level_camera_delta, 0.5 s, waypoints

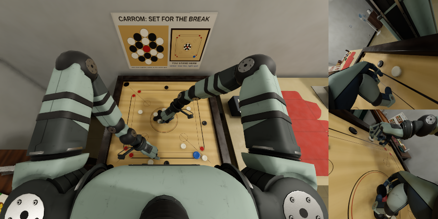R 17 661 268, 0 100 0, -91 0 -41, 15, tips 14 20 90, 14 58 91, 6 37 55, -8 36 48. L -68 662 78, 0 100 0, -90 0 43, 20, tips 13 -17 91, 14 -62 91, 6 -36 62, -8 -34 55. Base. Head 0 62. Camera 684, 0 88 47, 100 0 0

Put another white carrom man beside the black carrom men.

R483512490500489500485t500503499i500496499m500500500r500500500 L496512467500509500501t500500500i500500500m500500499r500500499 B500500500
